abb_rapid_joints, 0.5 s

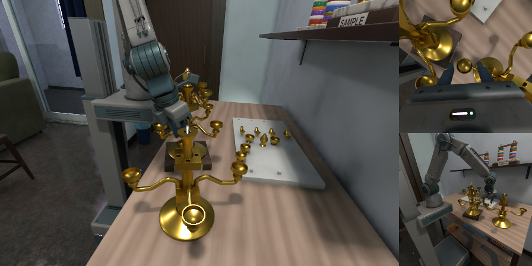R joints 76 35 15 105 16 47 -118, 343 -404 176, 27 22 -94, 69 -72 3, 56. Torso joints 576. Base. Camera 439 -885 439, -9 89 -45, 99 12 3
MoveAbsJ [75.6,34.6,15.3,104.7,15.8,46.8,-117.9], vmax, fine, tool0;
g_MoveTo 56.2;
Set_torso [576.1];
Set_base [0.0,0.0,0.0];

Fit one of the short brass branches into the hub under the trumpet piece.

MoveAbsJ [65.4,32.1,16.1,95.7,12.2,55.9,-107.5], vmax, fine, tool0;
g_MoveTo 25.2;
